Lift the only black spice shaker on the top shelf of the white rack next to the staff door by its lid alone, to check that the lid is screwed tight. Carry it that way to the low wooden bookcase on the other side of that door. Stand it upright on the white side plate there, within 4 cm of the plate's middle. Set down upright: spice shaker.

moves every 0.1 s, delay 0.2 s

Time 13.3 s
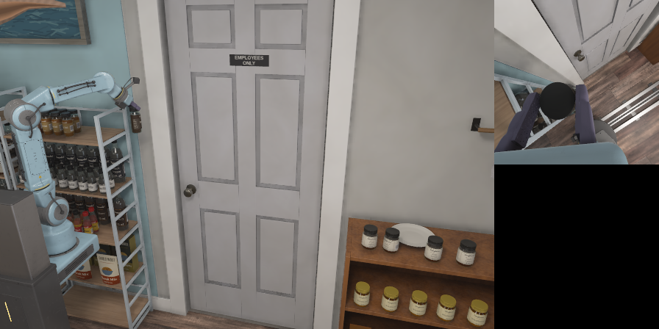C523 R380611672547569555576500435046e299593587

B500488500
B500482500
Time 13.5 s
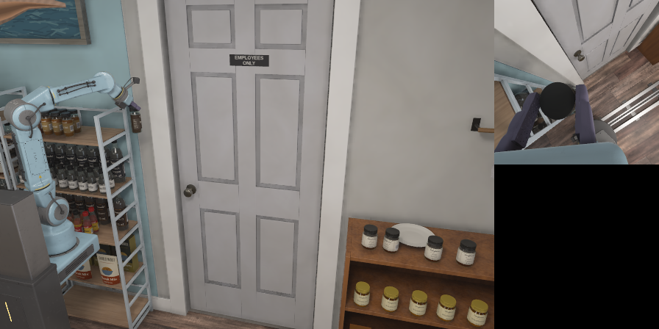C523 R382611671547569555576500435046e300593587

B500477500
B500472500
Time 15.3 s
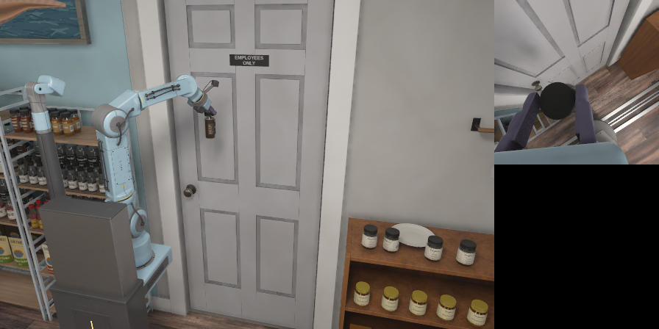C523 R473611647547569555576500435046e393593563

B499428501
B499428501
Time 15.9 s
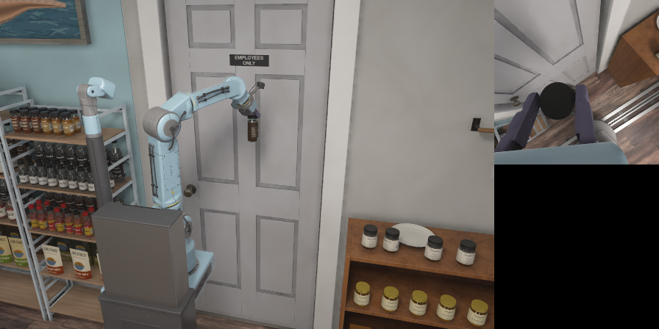C523 R522611635546569556576500436046e439593551

B500435500
B500438500
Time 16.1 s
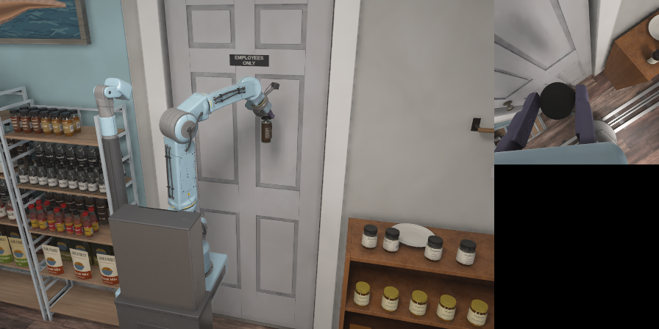C523 R536611631546569556577500436046e453593547

B499442501
B499445501
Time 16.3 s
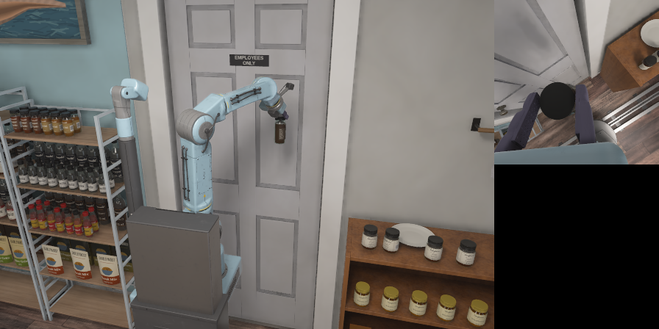C523 R546611628546569556577501436046e466593543

B500448500
B500452500
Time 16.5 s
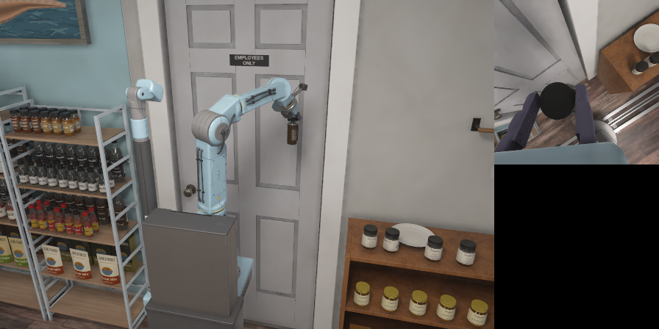C523 R561611624546569556577501436046e478593540

B499456501
B499459501
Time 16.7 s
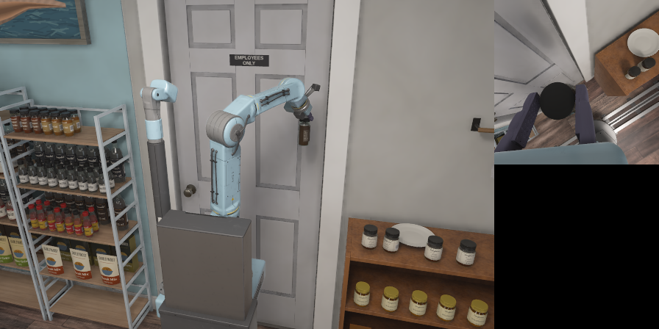C523 R568611623546569556577500436046e488593537

B500464500
B500469500
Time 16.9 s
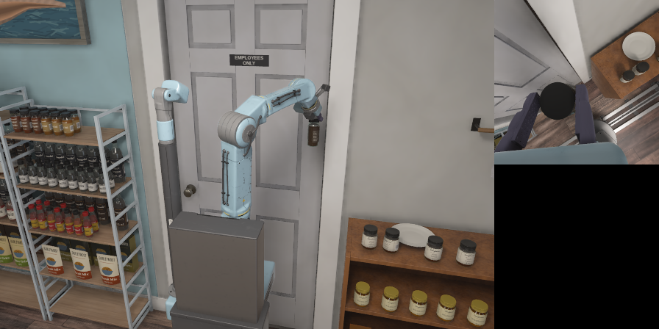C523 R579611620546569556577501436046e497593535

B499474500
B499478500
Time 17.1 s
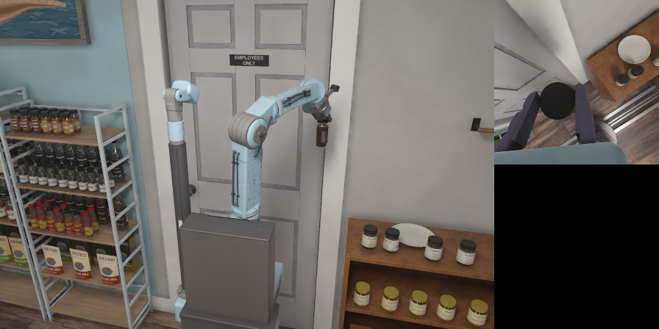C523 R585611618546569556577500436046e504593533

B500483500
B500489500
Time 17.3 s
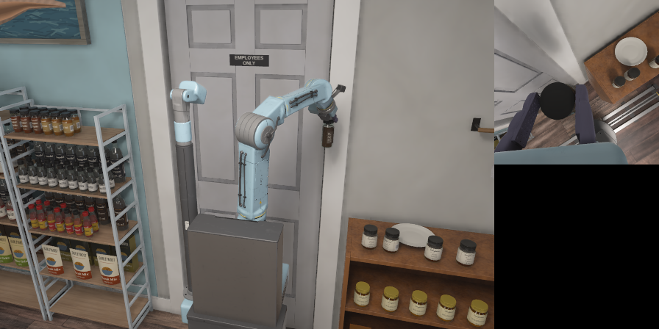C523 R588611617546569556577500436046e508593532

B500494500
hold
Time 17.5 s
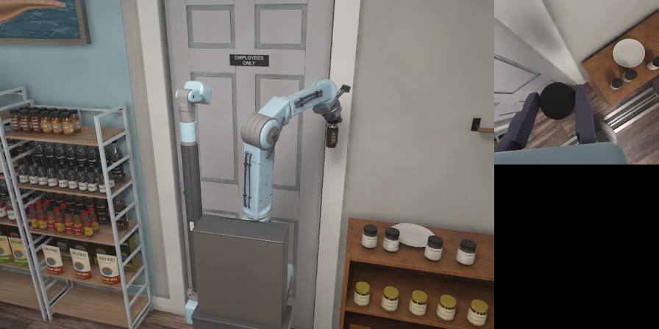C523 R591611616546569556577500436046e511593531

hold
hold
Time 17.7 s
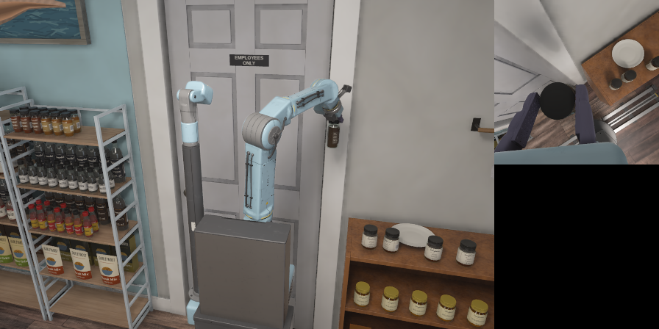C523 R591611616546569556577500436046e512593531

hold
hold
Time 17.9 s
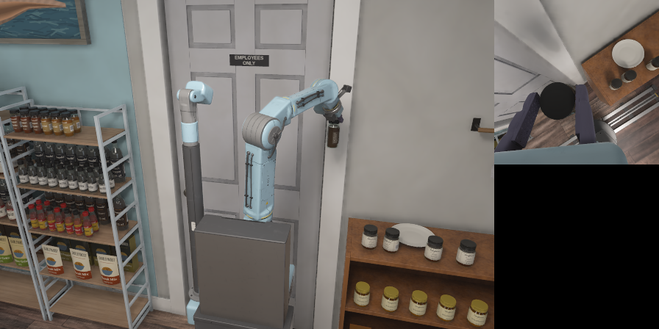C523 R591611616546569556577500436046e511593531

R506505499
R514512499500501500500
R524522499500502500500
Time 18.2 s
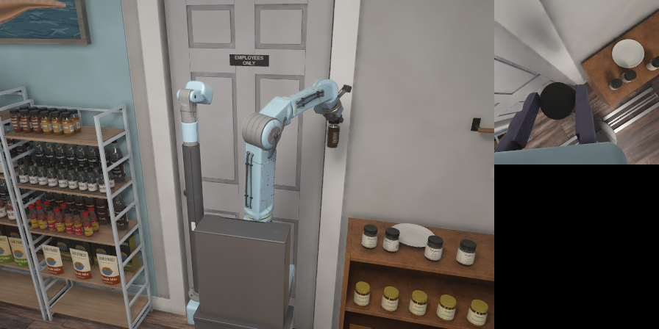C523 R591611616546569556577500436046e512593531

R531529499500503500500
R537534498500503500500
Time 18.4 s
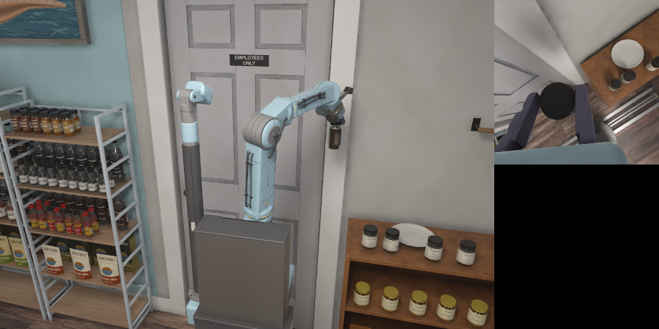C523 R597616616547569555576500435046e513593534

R540537497500503500500
R541538497500503500500
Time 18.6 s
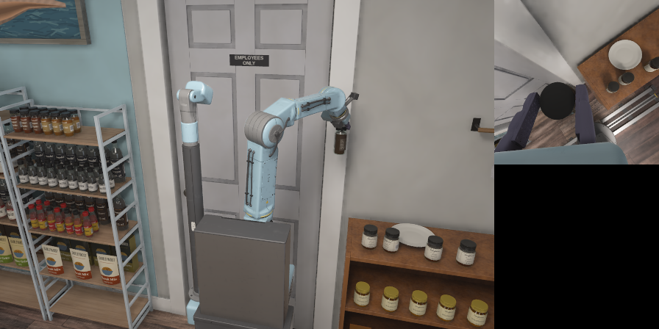C523 R603622616548569554575500433046e515593539

R541538498500503500500
R542539498500504501500
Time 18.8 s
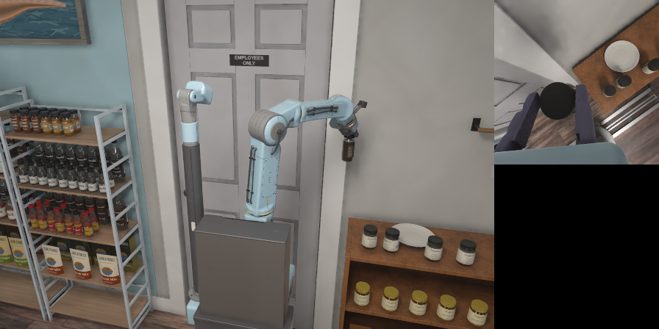C523 R614632615550569553573500431046e519593545

R541538497500504501500
R541537497500503500500
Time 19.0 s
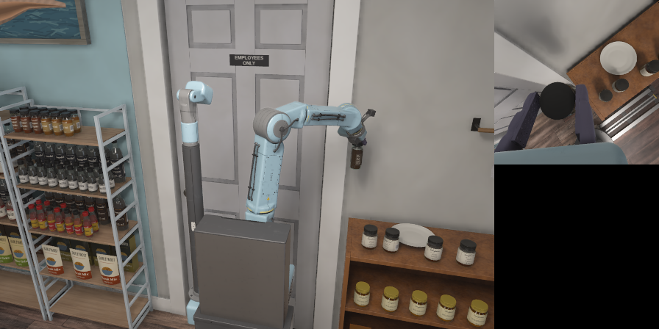C523 R623641615551569551571500429046e524595554

R542538497500503500500
R541538499500503500500
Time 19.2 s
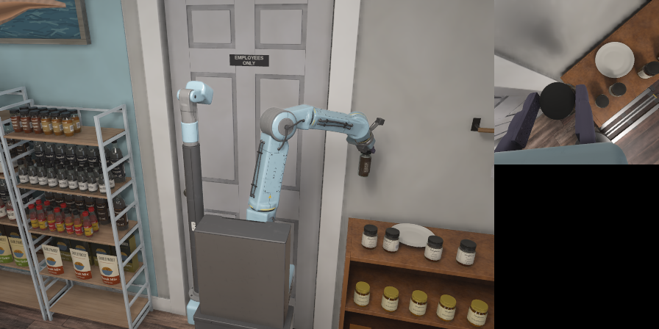C523 R629647615552569550569500428046e530597561

R540537498500503500500
R540537498500503500500
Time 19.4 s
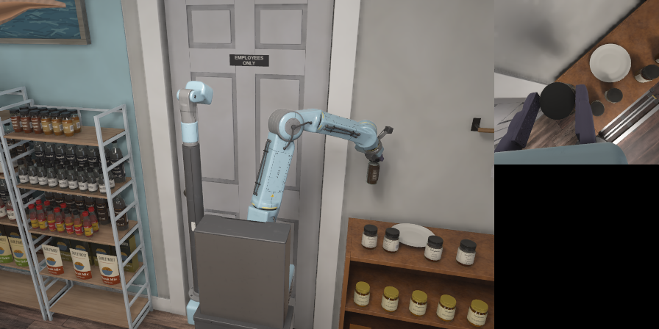C523 R641657614554569548567500426046e538600566

R540537498501503500500
R541538498501503500500
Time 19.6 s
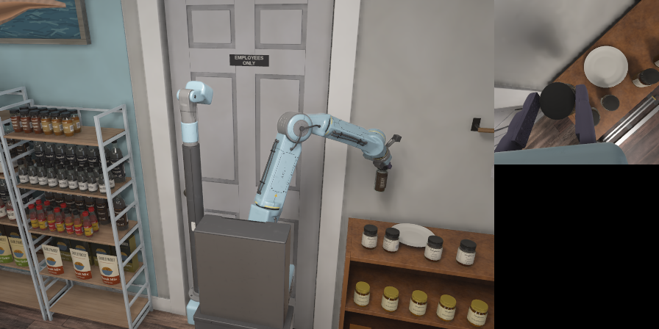C523 R648663614554570547565500424046e546604571

R541537499500503500500
R540537499500503500500
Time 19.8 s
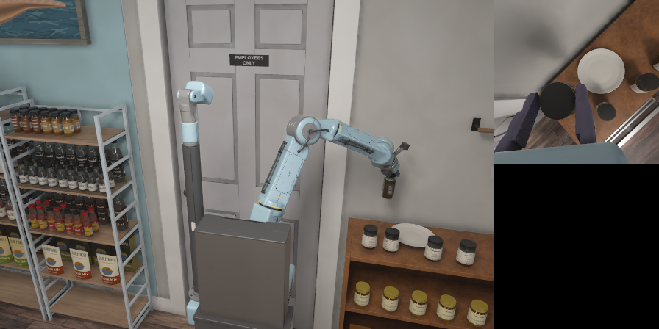C523 R657672613556569546563500423046e555610574

R540538499501503500500
R538540498501503500500
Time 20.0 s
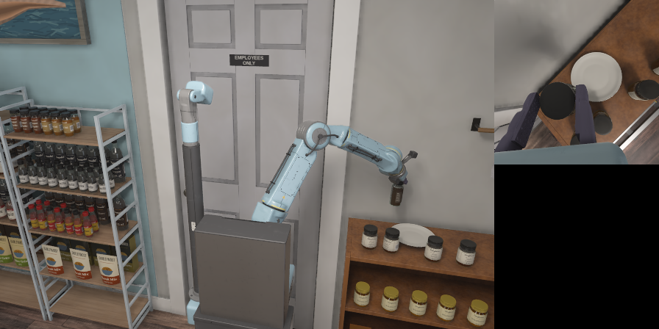C523 R666680613557570544561500421046e564616577

R534542499500503500500
R524542501
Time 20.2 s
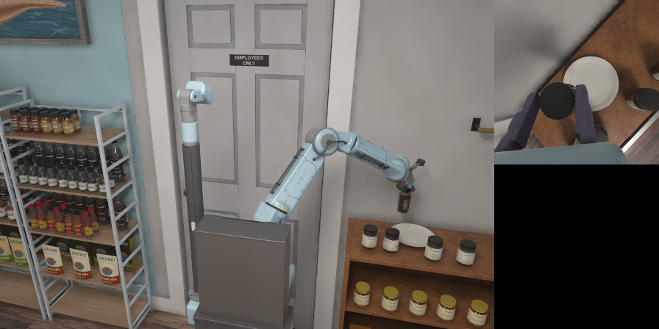C523 R676691612558570542559500419046e572623579

R514540501501501500500e524523495
R506531501e517514492
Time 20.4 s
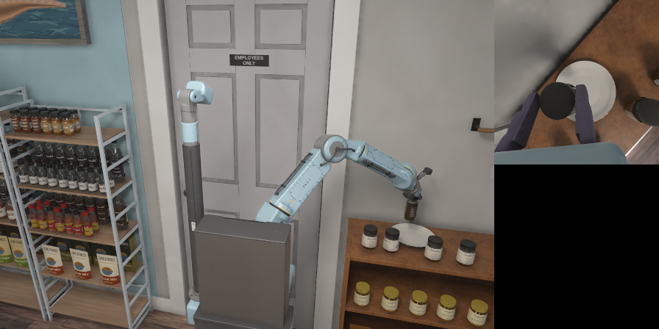C523 R681698612559570541558499418046e579630580

R501520501
R499509501
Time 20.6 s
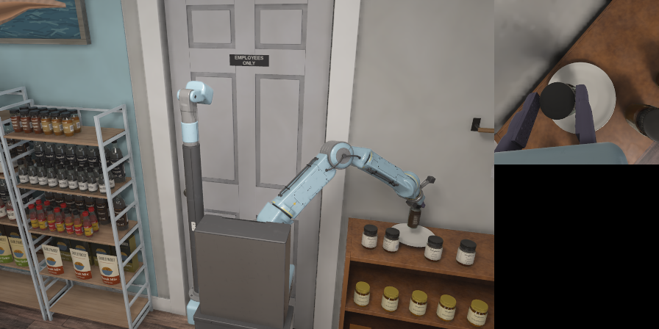C523 R684708612559569541557500418046e583634578

hold
hold
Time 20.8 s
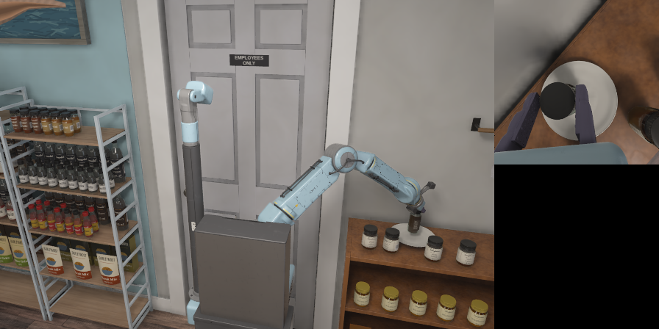C523 R684711612559569541557500418046e584635578

hold
hold
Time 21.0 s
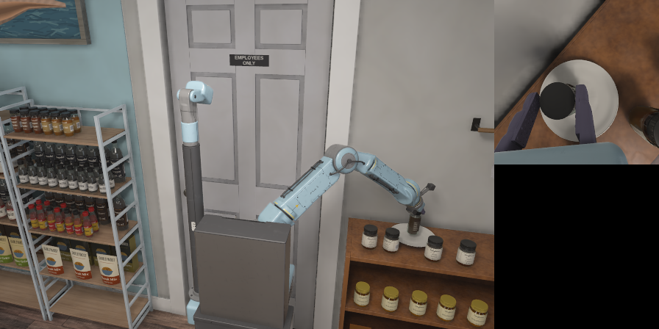C523 R684711612559569541557500418046e584635578

hold
hold
R499499501
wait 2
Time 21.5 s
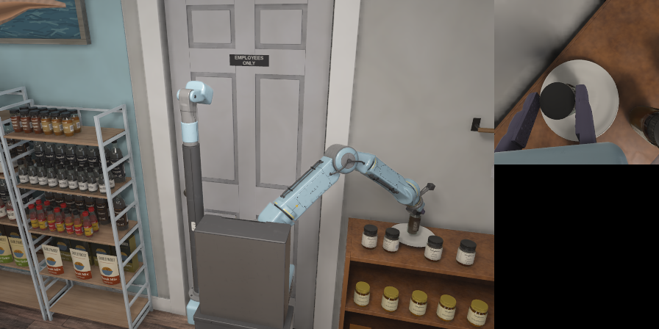C523 R684711612559569541557500418046e584635578

hold
hold
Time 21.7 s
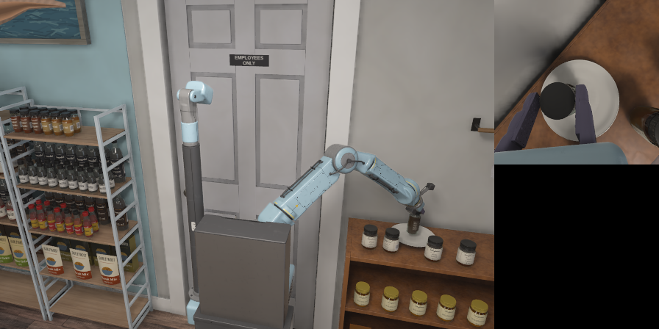C523 R684711612559569541557500418046e584635578

R500501500
R500504500
R500505499
R500505499
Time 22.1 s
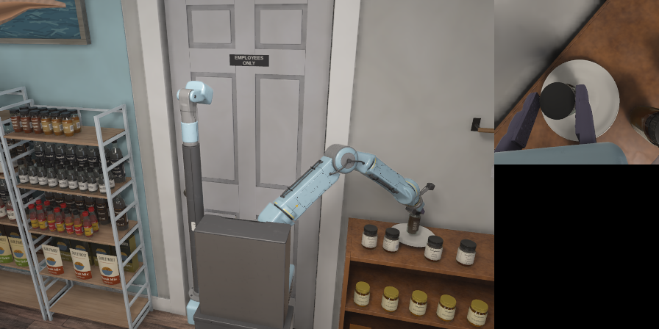C523 R684711612559569541557500418046e584635578

R500505500
R499505500
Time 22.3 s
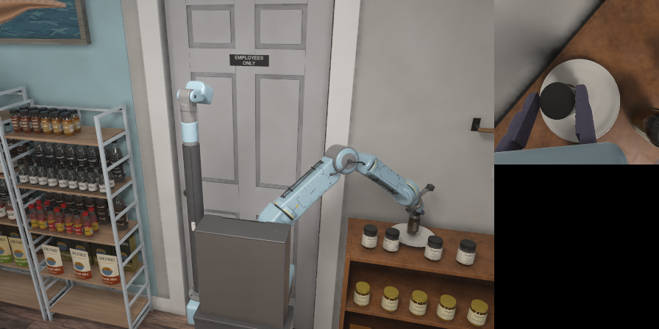C523 R684713612559569541557500418046e585635577

R499505500
R500504500
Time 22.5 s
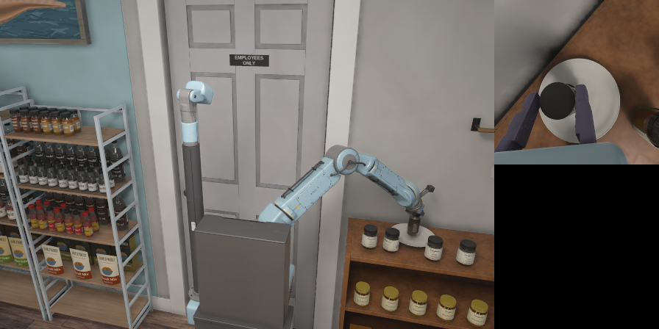C523 R684714612559569541557500418046e585636577

R500505500
R500504499
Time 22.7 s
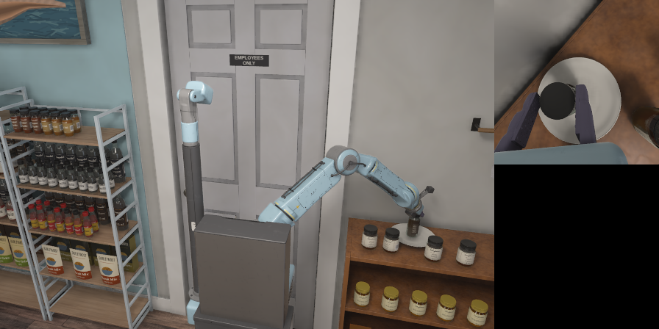C523 R684715612559570541557500418046e586636577

R500504499
R500500500
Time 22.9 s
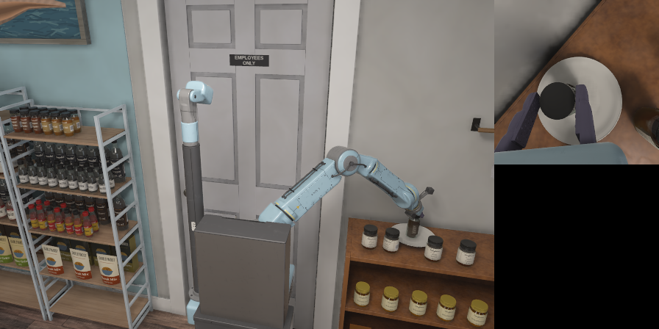C523 R684716612559569541557500418046e586637576

hold
hold
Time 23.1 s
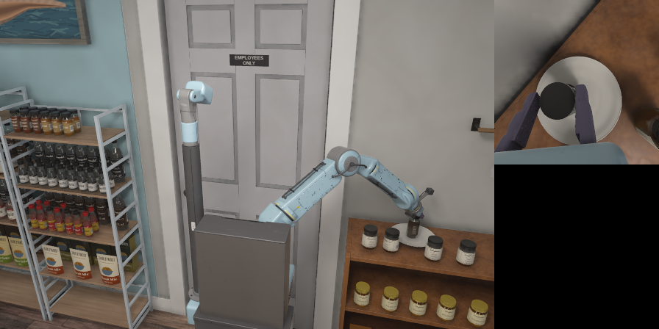C523 R684716612559569541557500418046e586637576

hold
hold
